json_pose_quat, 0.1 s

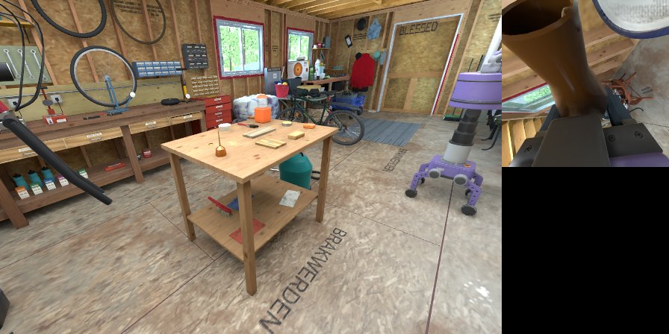R 717 396 956, 60 76 -26, -27 -11 -96, 64. Base. Camera 25 -2607 1289, -67 61 -42, 69 72 -5
{"arm": {"position": [0.717, 0.396, 0.956], "rotation": [0.588, -0.728, 0.313, -0.160], "gripper": 0.064}, "base": [0.000, 0.000, 0.000]}

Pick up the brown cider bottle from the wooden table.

{"arm": {"position": [0.718, 0.395, 0.961], "rotation": [0.603, -0.715, 0.322, -0.147], "gripper": 0.054}}
